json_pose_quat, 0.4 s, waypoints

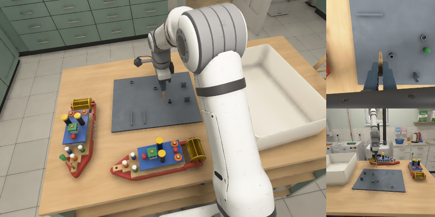R 642 74 170, 0 0 -100, 100 2 0, 7. Base. Camera 49 156 796, 60 -8 -79, -18 -98 -5
{"arm": {"position": [0.642, 0.074, 0.170], "rotation": [0.001, 0.701, 0.713, 0.002], "gripper": 0.007}, "base": [0.000, 0.000, 0.000]}

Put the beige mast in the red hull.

{"arm": {"position": [0.533, 0.174, 0.183], "rotation": [-0.001, 0.701, 0.714, 0.001], "gripper": 0.000}}
